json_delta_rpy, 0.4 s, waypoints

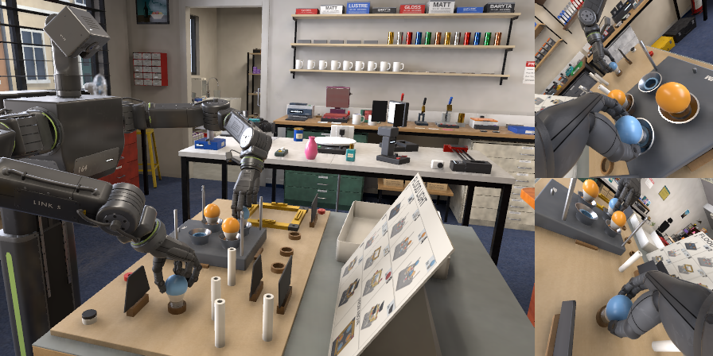R 522 -319 69, 0 0 -100, 64 77 0, 38, tips 13 14 104, 21 64 105, 5 65 105, -8 36 47, -18 35 43. L 552 9 107, 0 2 -100, -3 100 2, 43, tips 12 -11 104, 21 -67 105, 5 -67 105, -8 -35 47, -18 -35 43. Base. Camera 860 -964 476, -23 94 -26, 97 25 3

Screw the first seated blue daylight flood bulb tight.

{"right": {"position": {"x": -0.3, "y": -0.2, "z": 0.2}, "grip": 0.28, "thumb": {"thumb_x": 1.4, "thumb_y": 16.1, "thumb_z": -3.1}, "index": {"index_x": -0.7, "index_y": -8.2, "index_z": -1.3}, "middle": {"middle_x": -0.3, "middle_y": -7.2, "middle_z": -1.4}, "ring": {"ring_x": -0.1, "ring_y": -0.8, "ring_z": 0.6}, "little": {"little_x": 0.2, "little_y": 0.1, "little_z": 0.1}}, "left": {"position": {"x": -1.6, "y": -0.1, "z": 1.0}, "rotation": {"roll": -0.5, "pitch": -0.2, "yaw": 45.5}, "grip": 0.55, "thumb": {"thumb_x": 0.2, "thumb_y": 0.2, "thumb_z": 0.0}, "index": {"index_x": 0.0, "index_y": -0.6, "index_z": 0.0}, "middle": {"middle_x": 0.0, "middle_y": -0.9, "middle_z": 0.0}, "ring": {"ring_x": 0.0, "ring_y": 1.0, "ring_z": 5.0}, "little": {"little_x": 1.0, "little_y": 2.0, "little_z": 4.1}}}
